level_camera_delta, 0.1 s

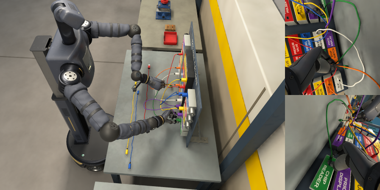R 219 1184 739, 90 44 -6, 4 6 100, 4, tips 17 34 124, 16 61 126, 6 45 63, -10 43 56, -22 42 51. L 139 1159 1011, 61 57 55, -67 0 74, 0, tips 15 -39 125, 17 -51 125, 7 -44 70, -10 -40 62, -21 -39 56. Base. Camera 1260, 0 78 62, 100 0 0

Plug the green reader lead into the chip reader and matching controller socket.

R505499499500500500496t502535483i507464481m500500500r499500500l500500500 L501501500500500500500t502479493i503517493m500500497r500500497l500500499 B500500500
